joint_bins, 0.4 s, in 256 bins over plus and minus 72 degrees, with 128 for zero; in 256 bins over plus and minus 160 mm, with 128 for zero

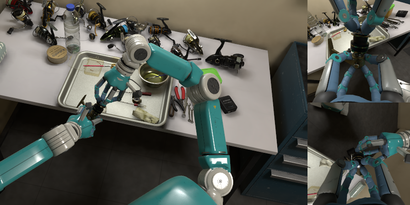R joints 128 56 -61 79 128 -91 11, 496 -77 238, 2 54 -84, 58 68 45, 9, tips 0 -9 119, 16 0 122, 0 13 122, -15 0 123. L joints 134 61 -82 115 -89 38 -18, 491 -30 172, 43 -72 -54, -57 -69 46, 28, tips 0 23 123, 25 0 123, 0 -19 122, -17 0 121. Torso joints 124. Camera -105 295 1097, 45 -46 -77, -58 -80 13

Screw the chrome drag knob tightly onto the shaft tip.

137 132 110 128 139 136 211 0 128 129 128 127 128 128 128 126 128 129 128 128 128 128 128 128 128 128 128 26 128 124 125 126 128 126 128 134 123 134 128 124 129
